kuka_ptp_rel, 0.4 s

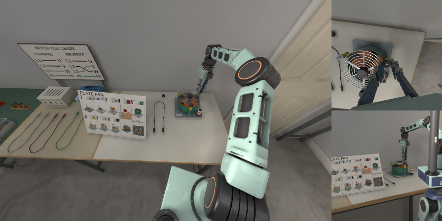R joints 8 62 39 54 -35 74 166, 677 100 150, -1 0 -100, 61 -79 -1, 25. Torso joints 443. Base. Camera -9 158 710, 59 19 -79, 30 -95 0

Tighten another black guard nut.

PTP_REL {A1 0.26, A2 -0.15, A3 0.01, A4 -0.08, A5 0.51, A6 0.33, A7 0.56}
GRIP(21.0)
